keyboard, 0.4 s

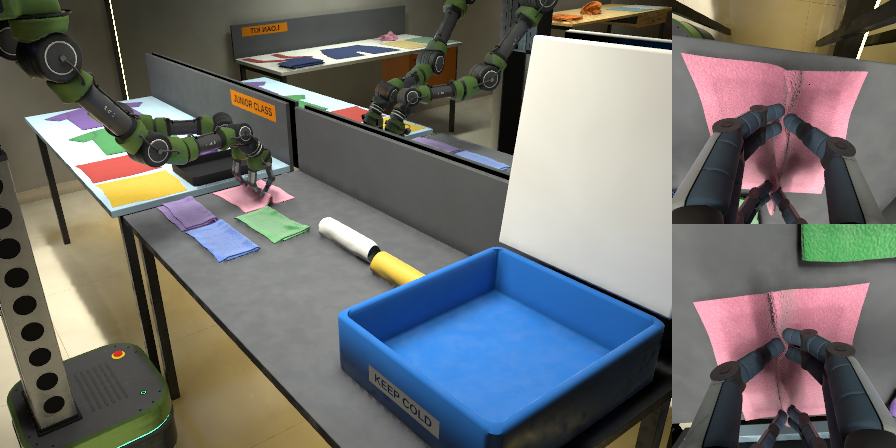R -293 802 2016, 0 100 -1, -81 -1 -58, 0, tips 0 -9 145, 12 7 145, -12 7 146. L -366 802 2129, -1 100 0, 81 1 59, 0, tips 0 8 146, 12 -8 146, -12 -9 147. Base. Camera 1644, -2 42 91, 100 4 0

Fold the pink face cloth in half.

R> a16 r39 s11 k1 L> a16 r39 s12 k1 j1
